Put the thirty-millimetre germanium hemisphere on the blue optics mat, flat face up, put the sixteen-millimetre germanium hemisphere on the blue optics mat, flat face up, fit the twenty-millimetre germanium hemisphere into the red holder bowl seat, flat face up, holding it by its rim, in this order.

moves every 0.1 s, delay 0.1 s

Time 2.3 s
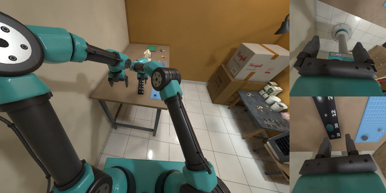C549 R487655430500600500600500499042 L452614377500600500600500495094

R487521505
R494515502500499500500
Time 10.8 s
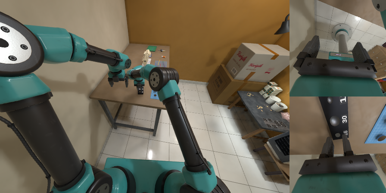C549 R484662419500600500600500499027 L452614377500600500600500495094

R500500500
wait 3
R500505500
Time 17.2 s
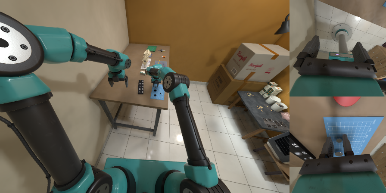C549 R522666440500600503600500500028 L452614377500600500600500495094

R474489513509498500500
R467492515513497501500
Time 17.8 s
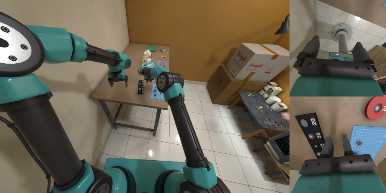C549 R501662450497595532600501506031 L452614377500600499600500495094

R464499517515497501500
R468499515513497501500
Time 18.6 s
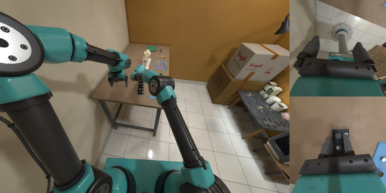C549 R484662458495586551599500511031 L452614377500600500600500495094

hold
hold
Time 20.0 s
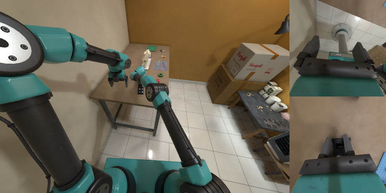C549 R484668464495586552599500511031 L452614377500600500600500495094

R500500500500500500496
R500500500500500500497
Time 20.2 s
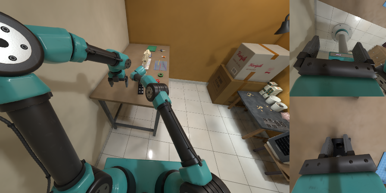C549 R484668464495586551599500511027 L452614377500600500600500495094

hold
R500500500500500500497
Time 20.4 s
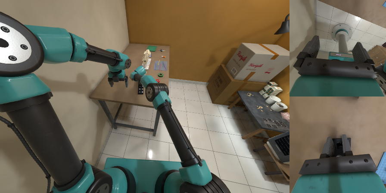C549 R484668464495586551599500511025 L452614377500600500600500495094

hold
R500500500500500500497
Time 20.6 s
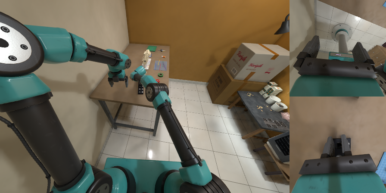C549 R484668464495586551599500511022 L452614377500600500600500495094

hold
R500500500500500500497
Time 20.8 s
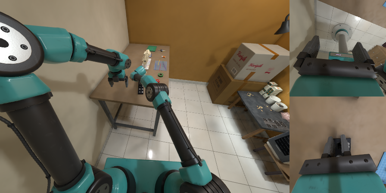C549 R484668464495586551599500511019 L452614377500600500600500495094

hold
hold
R500500500500500500496
R500500500500500500508
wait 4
R500497500
R500493500
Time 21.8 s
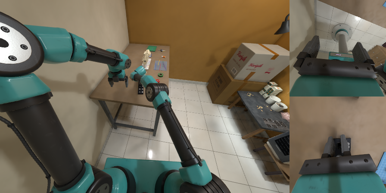C549 R484668464495586551599500511019 L452614377500600500600500495094

R500489500
R500487500
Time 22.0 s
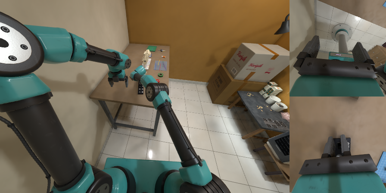C549 R484665464495586551599500511019 L452614377500600500600500495094

R500489500
R500493500
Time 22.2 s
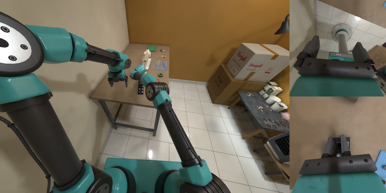C549 R484663464495586551599500511019 L452614377500600500600500495094

R500496501
hold
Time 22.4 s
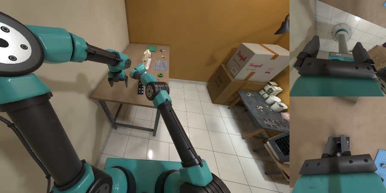C549 R484662465495586552599500511019 L452614377500600500600500495094

hold
hold
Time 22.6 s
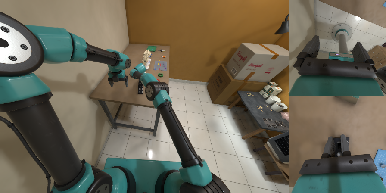C549 R484662465495586551599500511019 L452614377500600500600500495094

R505500499
R512500498
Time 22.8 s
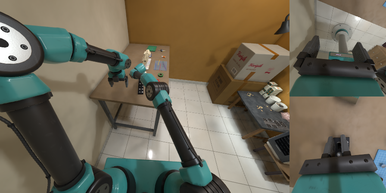C549 R484662465495586551599500511019 L452614377500600500600500495094

R523500498
R531500498
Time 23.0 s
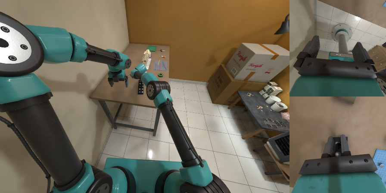C549 R489662464495586552599500511019 L452614377500600500600500495094

R541499498
R545499497
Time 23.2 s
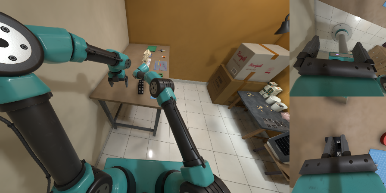C549 R497662464495585552599500511019 L452614377500600500600500495094

R549500496
R547500496
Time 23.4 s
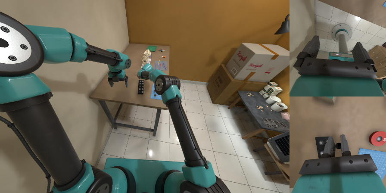C549 R508662463495585552599500511019 L452614377500600500600500495094

R546500497
R542500497
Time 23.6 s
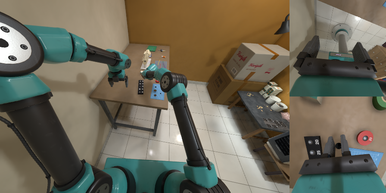C549 R518662462495585552599500511019 L452614377500600500600500495094

R535499498
R528499498
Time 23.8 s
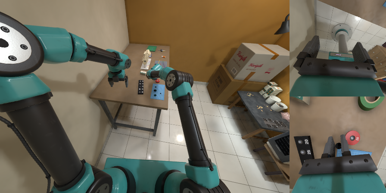C549 R526661462495585552599500511019 L452614377500600500600500495094

R519500498
R512500499
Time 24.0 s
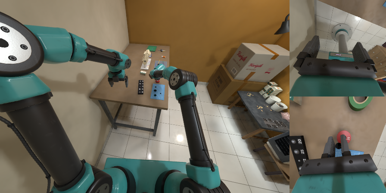C549 R530662461495586551599500511019 L452614377500600500600500495094

R506500500
hold
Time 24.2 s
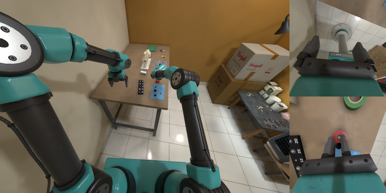C549 R532662461495586552599500511019 L452614377500600500600500495094

hold
hold
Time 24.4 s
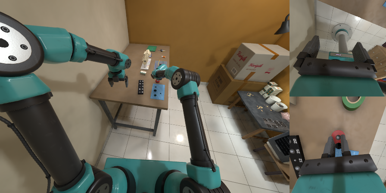C549 R532662461495586552599500511019 L452614377500600500600500495094

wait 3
R500501504
R499503508
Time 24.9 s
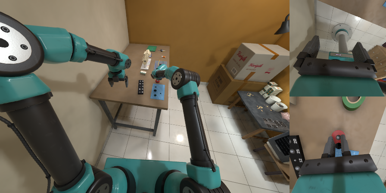C549 R532662462495586551599500511019 L452614377500600500600500495094

R498505510
R499506511
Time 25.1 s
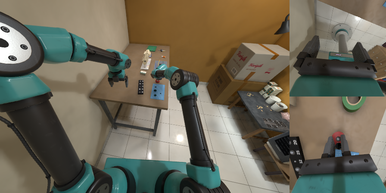C549 R532663464495586551599500511019 L452614377500600500600500495094

R499508508
R499509504
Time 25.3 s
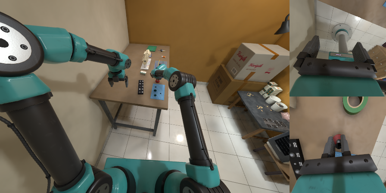C549 R532664466495586551599500511019 L452614377500600500600500495094

R500507502
R500506501
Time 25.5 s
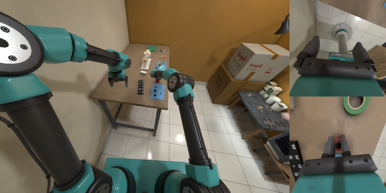C549 R531666466495586551599500511019 L452614377500600500600500495094

R500504500
R500503500
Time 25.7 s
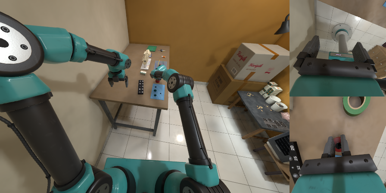C549 R531667466495586551599500511019 L452614377500600500600500495094

hold
hold
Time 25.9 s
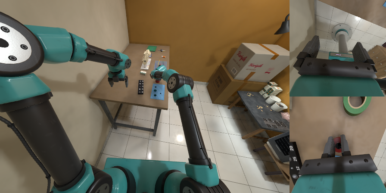C549 R532667466495586552599500511019 L452614377500600500600500495094

hold
R500500500500500501513
